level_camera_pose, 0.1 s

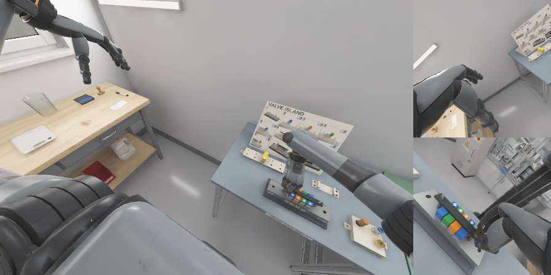R 375 612 267, -1 100 1, -34 1 -94, 21, tips 17 28 123, 25 66 124, 6 66 123, -13 40 66. L -295 168 420, 0 100 0, -51 0 -86, 96, tips 17 13 122, 29 -106 123, 6 -107 125, -18 -107 121. Base. Camera 720, 0 73 68, 100 0 0
R594653317499600501466501406021t500500500i500500500m500500500r500500500 L426542355500600500449500414096t500500500i500500500m500500500r500500500 B500500500

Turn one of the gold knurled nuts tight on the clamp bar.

R594653317501600501432501426001t503532487i499483494m500486494r500500497
